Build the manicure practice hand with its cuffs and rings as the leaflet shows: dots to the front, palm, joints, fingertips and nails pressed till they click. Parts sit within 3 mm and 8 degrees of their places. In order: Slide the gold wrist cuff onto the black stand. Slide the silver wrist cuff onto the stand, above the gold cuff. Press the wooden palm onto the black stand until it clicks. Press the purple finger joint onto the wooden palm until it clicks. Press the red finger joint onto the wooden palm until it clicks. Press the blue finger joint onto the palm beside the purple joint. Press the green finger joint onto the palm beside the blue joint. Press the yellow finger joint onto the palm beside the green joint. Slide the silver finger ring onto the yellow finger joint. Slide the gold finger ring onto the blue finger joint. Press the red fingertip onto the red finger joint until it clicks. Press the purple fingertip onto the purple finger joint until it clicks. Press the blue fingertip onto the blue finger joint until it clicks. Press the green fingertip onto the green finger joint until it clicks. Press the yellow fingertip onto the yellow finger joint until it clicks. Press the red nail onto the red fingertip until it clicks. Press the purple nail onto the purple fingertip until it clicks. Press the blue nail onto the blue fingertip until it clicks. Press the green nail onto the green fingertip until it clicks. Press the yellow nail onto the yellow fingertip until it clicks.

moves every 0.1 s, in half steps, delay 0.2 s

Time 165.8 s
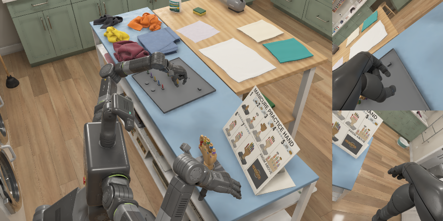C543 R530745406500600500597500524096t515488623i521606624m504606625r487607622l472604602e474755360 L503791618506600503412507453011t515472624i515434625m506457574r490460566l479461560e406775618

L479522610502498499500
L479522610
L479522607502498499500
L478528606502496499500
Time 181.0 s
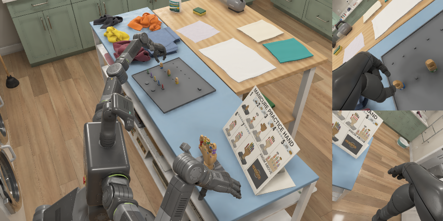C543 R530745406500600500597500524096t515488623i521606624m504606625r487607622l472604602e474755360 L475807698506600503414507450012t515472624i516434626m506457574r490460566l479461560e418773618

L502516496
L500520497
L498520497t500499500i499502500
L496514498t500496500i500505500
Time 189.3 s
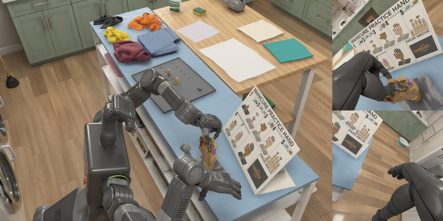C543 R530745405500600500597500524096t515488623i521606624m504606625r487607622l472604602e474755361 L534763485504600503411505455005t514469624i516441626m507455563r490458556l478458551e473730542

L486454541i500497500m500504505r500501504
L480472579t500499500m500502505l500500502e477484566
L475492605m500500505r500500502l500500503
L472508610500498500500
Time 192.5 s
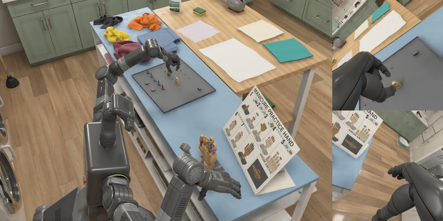C543 R530745406500600500597500524096t515488623i521606624m504606625r487607622l472604602e474755360 L494790649505600503413506450012t515472624i515434626m507456574r490459566l478461559e402777618

L475538595
L477550588
L484554561
L491550535
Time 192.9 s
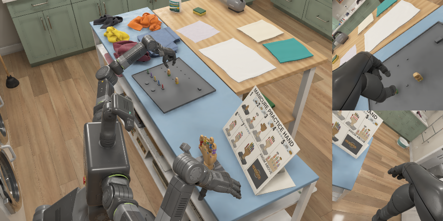C543 R530745406500600500597500524096t515488623i521606624m504606625r487607622l472604602e474755360 L489798671506600503414507450012t515472624i515434626m507456574r490459566l478461559e404778618

L496530511
L498508501
hold
hold
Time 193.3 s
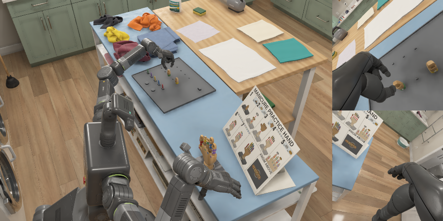C543 R530745406500600500597500524096t515488623i521606624m504606625r487607622l472604602e474755360 L487807678506600504414507450012t515472624i515434626m507456574r490459566l478461559e404779618

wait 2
L499496496
L501494494
hold
L499496496
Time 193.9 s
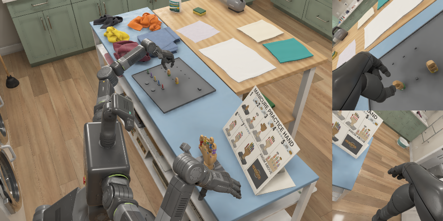C543 R530745406500600500597500524096t515488623i521606624m504606625r487607622l472604602e474755360 L487807677506600504414507450012t515472624i515434626m507456574r490459566l478461559e403779618

hold
hold
L499508498499500498500
L497518500
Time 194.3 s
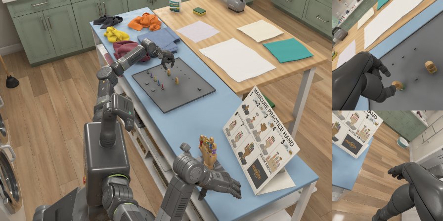C543 R530745406500600500597500524096t515488623i521606624m504606625r487607622l472604602e474755360 L487807677506600504414507450012t515472624i515434626m507456574r490459566l478461559e403779618

L496522498
L499520498t500498500i500503500
L499514498t500496500i500506500
L499506498t500496500
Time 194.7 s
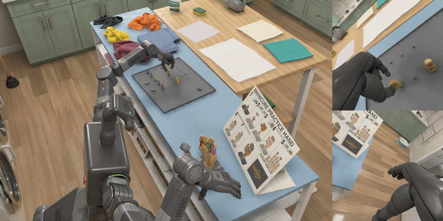C543 R530745406500600500597500524096t515488623i521606624m504606625r487607622l472604602e474755360 L487811677506600503414507450012t515472624i515434626m507456574r490459566l478461559e402780618

Lt500496500i501506500
L499498498t500496500i501506500
Li501506500
Lt500496500i500501499
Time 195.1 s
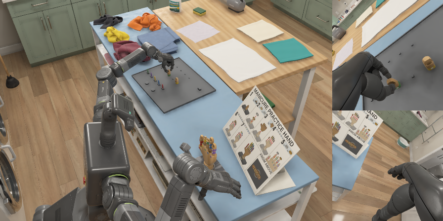C543 R530745406500600500597500524096t515488623i521606624m504606625r487607622l472604602e474755360 L487812677506600504414507450004t515468624i516441626m507456574r490459566l478461559e402780618

Lt500498500i500504499
L499496498t500494498i501508497m500500499r500500499
L498480497t501491497i502513496m500500497r500500497l501500497
L501460492t501488496i502513495
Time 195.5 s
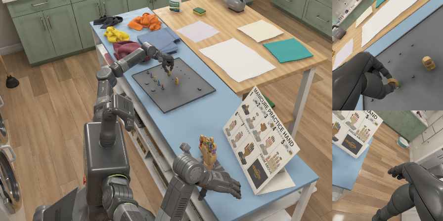C543 R530745406500600500597500524096t515488623i521606624m504606625r487607622l472604602e474755360 L487812677506600504414507450002t515466625i516442626m507456574r490459566l478461559e402780618

L507440470i502512496m500500497r500500497
L512432443m500500497r500500497l501499498
L516438419m500500497l501499498
L519448404m500500497r500500497l500500498
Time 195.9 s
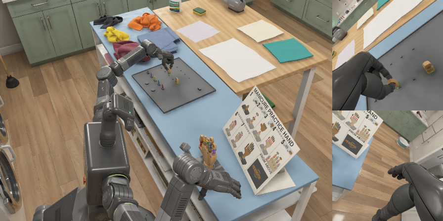C543 R530745406500600500597500524096t515488623i521606624m504606625r487607622l472604602e474755360 L488804673507600504414507450001t515466624i516445626m507456570r490460562l479461556e402779618

L520458399498502501500m500500497l500500498
L522464394m500500497r500499497l500500498
L525468395
L525470395500502500500m500499497l500499498
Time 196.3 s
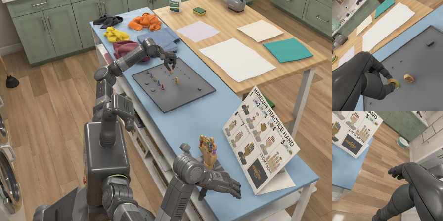C543 R530745406500600500597500524096t515488623i521606624m504606625r487607622l472604602e474755360 L493794654506600504414507450001t515466624i516445626m507456566r491460559l479460553e400779618

L525470395r499499499
L522470394498502501500e527482499
L522470394e533476500
L522470394r500499499l500499500e538472496
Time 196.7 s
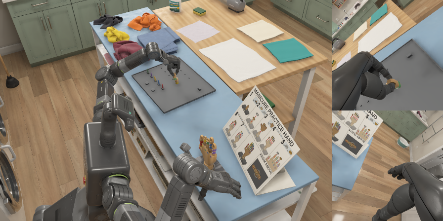C543 R530745406500600500597500524096t515488623i521606624m504606625r487607622l472604602e474755360 L497789634506600504413508451001t515466624i516445626m507455563r490458557l479459551e403778618

L523472396500502500500e545470496
L522470394
L522470397
L522470394498502501500
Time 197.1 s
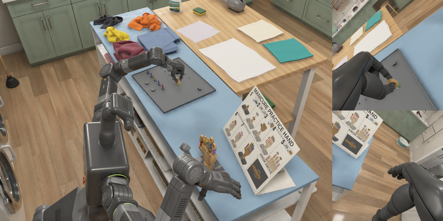C543 R530745406500600500597500524096t515488623i521606624m504606625r487607622l472604602e474756360 L503782609506600504413507452001t515466624i516445626m507455563r490457556l478458551e413771618

L521470396
L521470396e566452477
L523470396500502500500e568448470
L522470397e569448465
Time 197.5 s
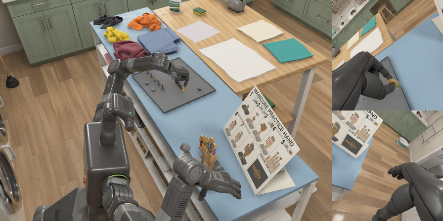C543 R530745406500600500597500524096t515488623i521606624m504606625r487607622l472604602e474755360 L508776587506600503412507452001t515466624i516445626m507455563r490457556l478458551e427762615

L522470397500502500500
L522470397
L522472397498502501500
L522470397e566452439
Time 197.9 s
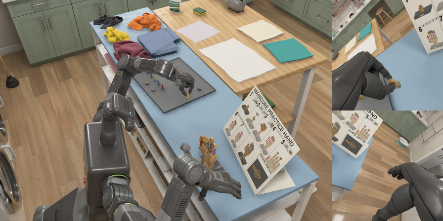C543 R530745406500600500597500524096t515488623i521606624m504606625r487607622l472604602e474755360 L514770565506600504412507453001t515466624i516445626m507455563r490457556l478458551e442751606

L520470399500502500500e559448432
L520470399e549444427
L520470399e540442421
L520472399e538448418
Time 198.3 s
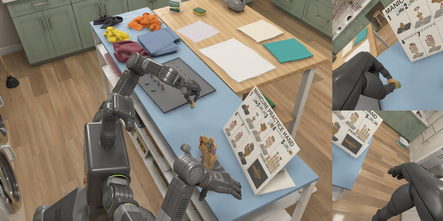C543 R530745405500600500597500524096t515488623i521606624m504606625r487607622l472604602e474755360 L519765543505600504411506454001t515466624i516445626m507455563r490457556l478458551e455740592

L521472400500502500500
L522470397
L522472397
L522472397499502498500
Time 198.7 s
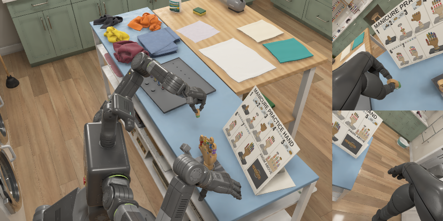C543 R530745405500600500597500524096t515488623i521606624m504606625r487607622l472604602e474755360 L523759524505600504411506455001t515466624i516445626m507455563r490457556l478458551e461733578

L521478400e525480402
L518488405499502498500e521486406
L514504426e517496427
L509518453
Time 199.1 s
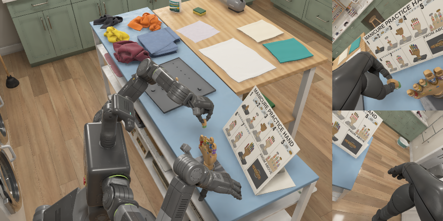C543 R530745405500600500597500524096t515488623i521606624m504606625r487607622l472604602e474755360 L529754500505600504411506456001t515466624i516445626m507455563r490457556l478458551e469727553

L504514479
hold
hold
hold
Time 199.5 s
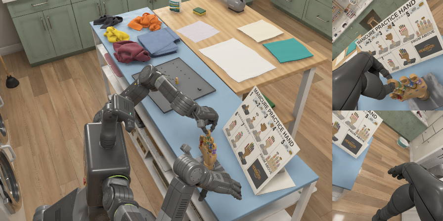C543 R530745405500600500597500524096t515488623i521606624m504606625r487607622l472604602e474755361 L531757490505600504410506456001t515466624i516445626m507455563r490457556l478458551e471728547

hold
hold
L498500504
L495500506t502488496i502511496
hold
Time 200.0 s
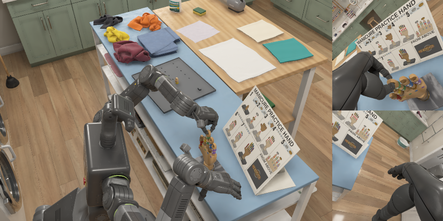C543 R530745405500600500597500524096t515488623i521606624m504606625r487607622l472604602e474755361 L531757490505600503410506456001t515466624i516445626m507455563r490457556l478458551e471728547

hold
hold
L498500501500498500500
L500502503500496500500
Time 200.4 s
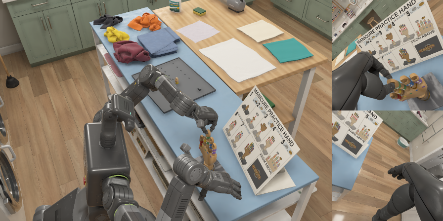C543 R530745405500600500597500524096t515488623i521606624m504606625r487607622l472604602e474755361 L531757491505600503410506456001t515466624i516445626m507455563r490457556l478458551e471728548

L500504503
L498506501
L497508500
L497508502
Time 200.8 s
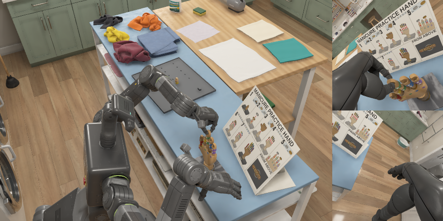C543 R530745405500600500597500524096t515488623i521606624m504606625r487607622l472604602e474755361 L531758491505600504411506454001t515466624i516445626m507455563r490457556l478458551e472729548

L497510502
L497512502
L498516501
L500518503
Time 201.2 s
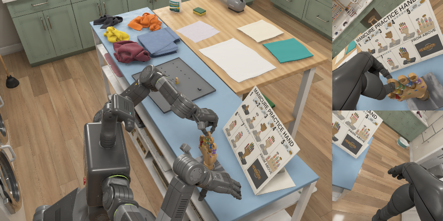C543 R530745405500600500597500524096t515488623i521606624m504606625r487607622l472604602e474755361 L531760491505600503411506454001t515466624i516444626m507455563r490457556l478458551e472729548

L500520503
L500520503
hold
L498514501
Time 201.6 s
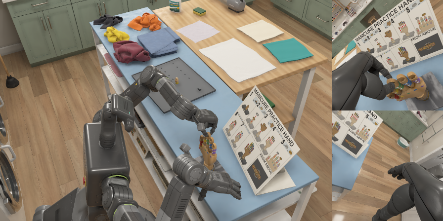C543 R530745405500600500597500524096t515488623i521606624m504606625r487607622l472604602e474755361 L531762491505600503411506454001t515465624i516444626m507455563r490457556l478458551e473730549

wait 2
L500508503
L498502501t502492498i501509497
L498500501t500497499i500503499
L497498502t500501500i500499500
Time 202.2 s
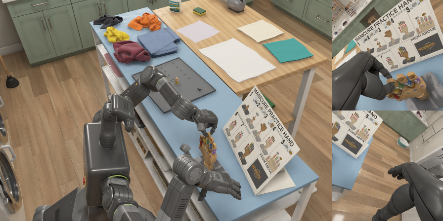C543 R530745405500600500597500524096t515488623i521606624m504606625r487607622l472604602e474755361 L531762491505600503411506454001t515465624i516444626m507455563r490457556l478458551e473730549

Li500498500
Lt500501500i500498500
Lt500502500i500498500
L498494501t500506500i499493500m500500502r500501501l500501501
L498476501t500507500r500502504l500500503
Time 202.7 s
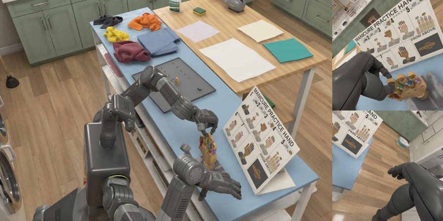C543 R530745405500600500597500524096t515488623i521606624m504606625r487607622l472604602e474755361 L531762491505600504411506454004t515467624i516441626m507455563r490457556l478458551e473730549

L495456506t500504500i499497499m500501507l501502505
L488458540t500502500i500498499m500501504r500502504l500501503
L481472577t500500501m500502505r500501505l501502503e476490561
L479496604500498500500t500499500m499501504l501502503e473500586
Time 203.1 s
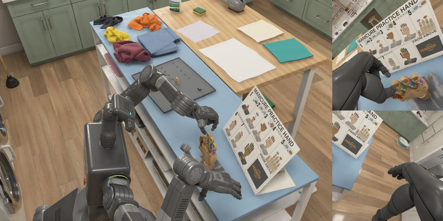C543 R530745405500600500597500524096t515488623i521606624m504606625r487607622l472604602e474755361 L530755494505600504411506454012t515473624i515436625m507456568r490460561l478460555e471728550

L479514610t500499500r500499503l501501503e474512594
L479524607t500499500m500500502r500500502
L479526604m500499502
L478528606500498500500r500500501l500500501
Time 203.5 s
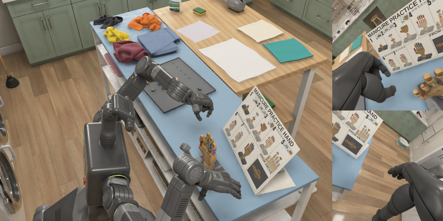C543 R530745406500600500597500524096t515488623i521606624m504606625r487607622l472604602e474755361 L526757516505600504412506454011t515472624i515434625m506457572r490460565l479461559e465730570

L478528606e456534587
L478528606e451534581
L476528607e446536577
L478528606
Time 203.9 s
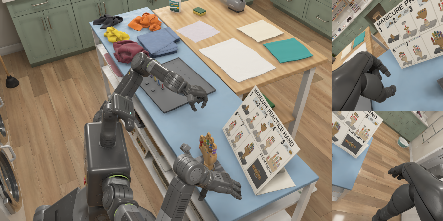C543 R530745405500600500597500524096t515488623i521606624m504606625r487607622l472604602e474755360 L522763538505600503412506453012t515472624i515434625m506456574r490460566l479461560e456738589

L479528607
L479528604500498500500
L476528607
L476528607
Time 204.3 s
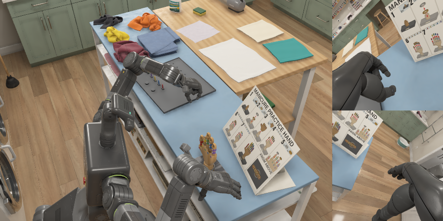C543 R530745405500600500597500524096t515488623i521606624m504606625r487607622l472604602e474755360 L518770560505600503412506453012t515472624i515434625m506456574r490460566l479461560e444748603

L478526606e433544541
L478528606e431542535
L479528604
L479528604500498500500
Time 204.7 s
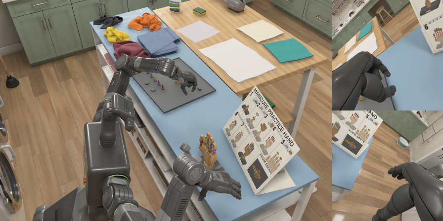C543 R530745406500600500597500524096t515488623i521606624m504606625r487607622l472604602e474755360 L514776582505600503412506452012t515472624i515434625m506456574r490460566l479461560e429758613

L478528606
L478528606
L478528606502498499500
L478528603
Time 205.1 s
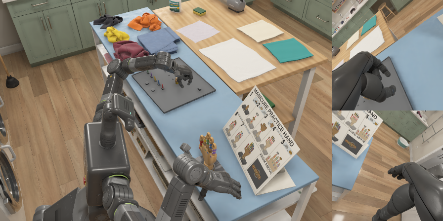C543 R530745406500600500597500524096t515488623i521606624m504606625r487607622l472604602e474755360 L510782602505600503413506452012t515472624i515434625m506456574r490460566l479461560e421765616

L479528604
L479528604
L479528604
L478532603499498498500e474514500
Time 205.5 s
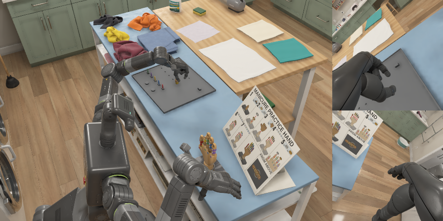C543 R530745406500600500597500524096t515488623i521606624m504606625r487607622l472604602e474755360 L506788624505600504413506451012t515472624i515434625m506456574r490460566l479461560e411773618

L479534600e479510499
L479544594502498499500e484512502
L482554585e488514501
L488556560e488512501
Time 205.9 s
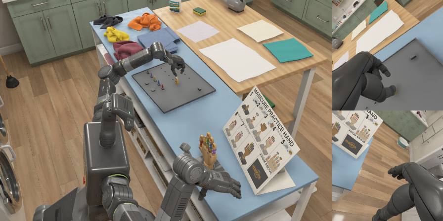C543 R530745406500600500597500524096t515488623i521606624m504606625r487607622l472604602e474755360 L502795646506600503413506450012t515472624i515434625m506456574r490460566l479461560e406776618

L493548530e489508499
L494530512
hold
hold
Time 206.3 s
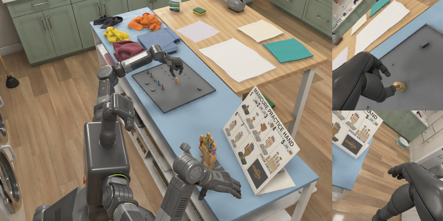C543 R530745406500600500597500524096t515488623i521606624m504606625r487607622l472604602e474755360 L499807657506600503414507450012t515472624i515434625m506456574r490460566l479461560e403778618

hold
hold
hold
L501496494
hold
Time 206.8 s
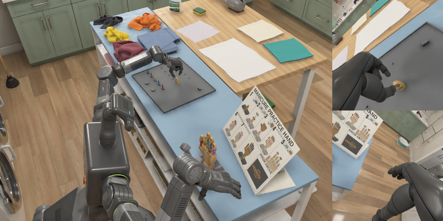C543 R530745406500600500597500524096t515488623i521606624m504606625r487607622l472604602e474755360 L499807657506600504414507450012t515472624i515434625m506456574r490460566l479461560e403778618

hold
hold
L498508497
L498518497
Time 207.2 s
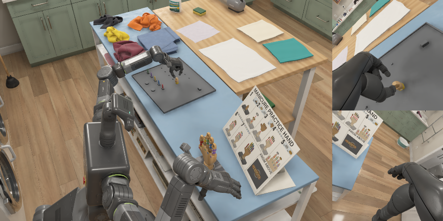C543 R530745406500600500597500524096t515488623i521606624m504606625r487607622l472604602e474755360 L500807657506600504414507450012t515472624i515434625m506456574r490460566l479461560e403778618

L496522498
L497520500t500497500i500501500
L497514500t500495500i500503500
L499506498
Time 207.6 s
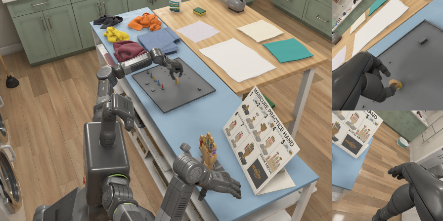C543 R530745406500600500597500524096t515488623i521606624m504606625r487607622l472604602e474755360 L499812656506600504414507450011t515472624i515434625m506456574r490460566l479461560e402779618

L499500498t500496500i500503500
Lt500496500i500503500
Lt500496500i500504500
Lt500496500i500504500
